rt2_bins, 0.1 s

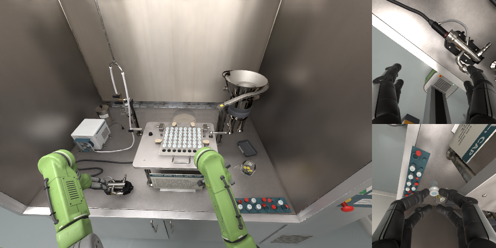R 455 -167 211, 27 -39 -88, 89 45 8, 16, tips 18 -15 146, 18 17 146, -18 12 145, -18 -12 145. L 407 434 143, 0 0 -100, 57 -82 0, 126, tips 18 74 147, 18 -74 147, -18 -74 147, -18 74 147. Base. Head 0 41. Camera 117 1 823, 75 0 -66, 0 -100 0

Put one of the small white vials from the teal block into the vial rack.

0 136 135 142 127 127 134 252 128 128 128 128 128 128 128 128 128 128 128 128 128 128 128 128 128 128 0 128 128 128 128 128 128 128 128 128 128 128 128 128 128 128 128 128
